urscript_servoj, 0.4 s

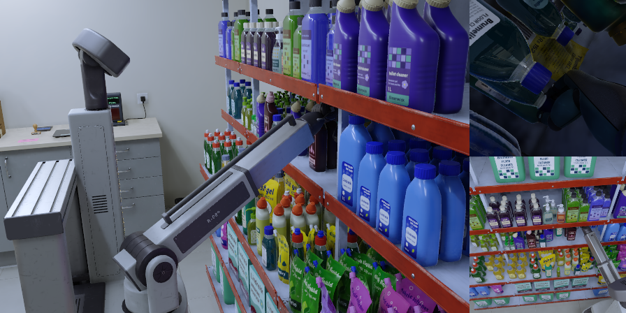R joints -21 116 238 -23 -31 -66, 881 241 516, 88 -46 -8, 47 88 0, 24, tips 16 25 122, 20 64 123, 4 64 123, -12 58 120, -28 59 108. Torso joints 513. Base. Camera 35 -1159 832, 21 94 -27, 97 -23 -4
servoj([-0.3687, 2.0170, 0.238, -0.4031, -0.5490, -1.1602])
rq_move(189)
set_thumb([0.016, 0.025, 0.122])
set_index([0.020, 0.064, 0.123])
set_middle([0.004, 0.064, 0.123])
set_ring([-0.012, 0.058, 0.120])
set_little([-0.028, 0.059, 0.108])
set_torso([0.513])
set_base([0.000, 0.000, 0.0000])

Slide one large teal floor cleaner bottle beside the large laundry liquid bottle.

servoj([-0.3311, 2.0401, 0.220, -0.3484, -0.5634, -1.2143])
rq_move(228)
set_thumb([0.018, 0.055, 0.110])
set_index([0.020, 0.046, 0.117])
set_middle([0.005, 0.054, 0.119])
